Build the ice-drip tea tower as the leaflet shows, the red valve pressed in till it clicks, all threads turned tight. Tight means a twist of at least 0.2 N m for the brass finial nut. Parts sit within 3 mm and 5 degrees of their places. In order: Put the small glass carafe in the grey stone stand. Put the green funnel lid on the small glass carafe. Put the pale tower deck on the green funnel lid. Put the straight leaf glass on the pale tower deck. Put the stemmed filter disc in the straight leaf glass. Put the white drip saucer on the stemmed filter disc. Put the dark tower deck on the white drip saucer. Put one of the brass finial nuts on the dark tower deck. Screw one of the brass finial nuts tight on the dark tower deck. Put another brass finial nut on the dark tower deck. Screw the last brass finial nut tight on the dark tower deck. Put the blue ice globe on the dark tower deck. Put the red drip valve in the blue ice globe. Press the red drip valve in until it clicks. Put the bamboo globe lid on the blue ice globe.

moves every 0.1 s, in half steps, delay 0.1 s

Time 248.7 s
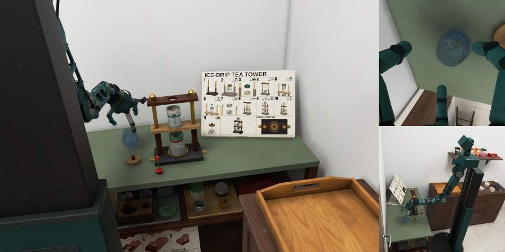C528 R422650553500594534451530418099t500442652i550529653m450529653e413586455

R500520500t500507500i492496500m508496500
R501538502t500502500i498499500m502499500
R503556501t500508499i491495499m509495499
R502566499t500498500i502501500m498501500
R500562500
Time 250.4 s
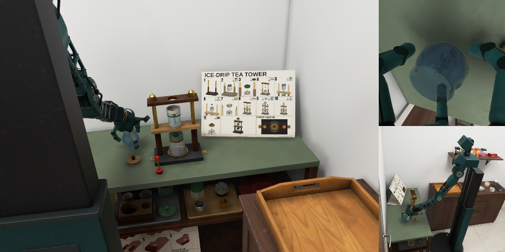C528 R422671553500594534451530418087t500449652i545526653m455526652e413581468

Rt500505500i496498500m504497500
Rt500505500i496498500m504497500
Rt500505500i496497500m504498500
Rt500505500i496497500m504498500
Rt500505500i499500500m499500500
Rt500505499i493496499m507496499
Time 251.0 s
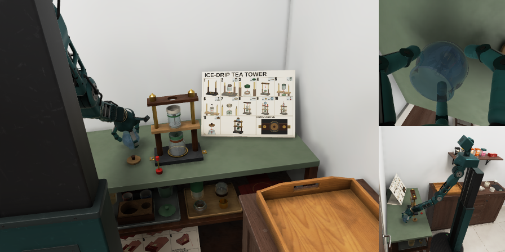C528 R422671553500594534451530418075t500456652i540523653m459523652e413581468

Rt500511498i485491497m515491497
Rt500516496i478488494m523487494
Rm521488494
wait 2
R500482500
R500462500
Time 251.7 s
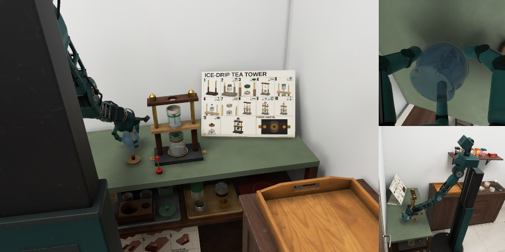C528 R422669553500594534451530418072t500457652i539522653m461523652e413582466

R502442499
R504426499
R506412498500502500500
R508402497500508500500
R511396496500512500500
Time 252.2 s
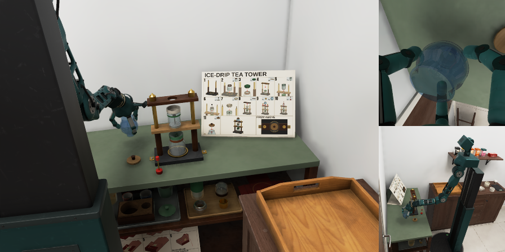C528 R423649553501594534448530420072t500457652i539522653m461523652e413587454

R515394495500514500500
R523396494500518500500
R531398491499522498500
R541402490499524498500
R553406488500524500500
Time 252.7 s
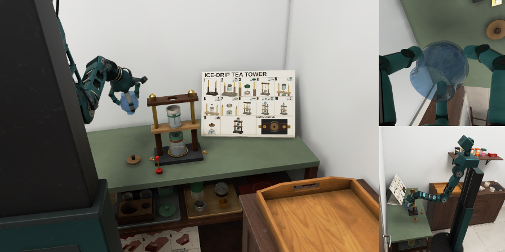C528 R430622550507594534436530430072t500457652i539522653m461523652e413587454

R564416484500524500500
R576426480500524500500
R584434475500524500500
R585440470497524499500
R585448464497522499500
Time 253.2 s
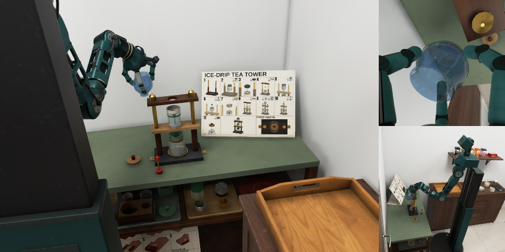C528 R451602544513594532422530445072t500457652i539522653m461523652e418585459

R587458457500518500500
R588472454500514500500
R584490456499512498500
R564510465
R535530479
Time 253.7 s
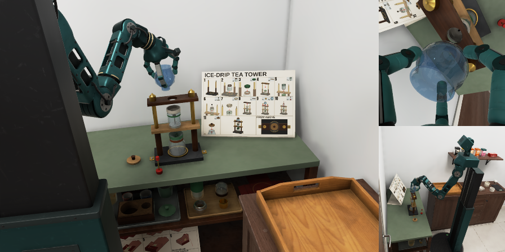C528 R473598532517594530416529455072t500457652i539522653m461523652e425585457

R514528493
Ri479489494m521489495
R498502501i479490494m521489495
Ri479490494m521489495
Ri479490494m521489495
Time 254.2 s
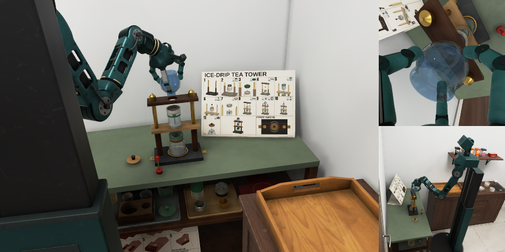C528 R474601532517594530416530455072t500457652i539522652m461523652e425585455

R501506502i479490494m521489495
R501518504i479490494m521489495
R501522504497502499500i479490494m521489495
R501518502i479490494m521489495
R501516502500500500500i479490495m521489495
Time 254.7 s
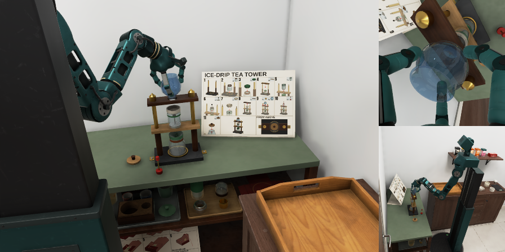C528 R475605532518594528416530455072t500457652i539522652m461523652e425586455

R499518498i479490495m521489495
R501518497i479490494m521489495
R500516500i479490494m521489495
R500512500i479490494m521490495
Ri479490494m521490495
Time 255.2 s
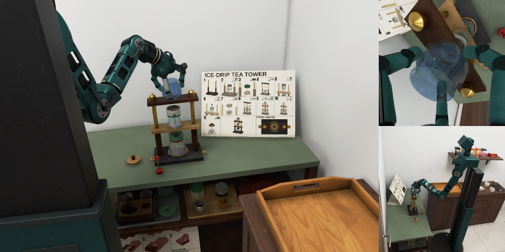C528 R475609532518594529416530455072t500457652i539522652m461523652e424586453

R499502498i479490495m521490495
Ri479490495m521490495
Rt500514497i480491495m520490495
R500504500t500507499i490495499m510495499
Rt500499500i500500501m500500501
Ri501500500m499500500
Rt500499500i501501500m499501500
Rt500499500i502501500m498501500
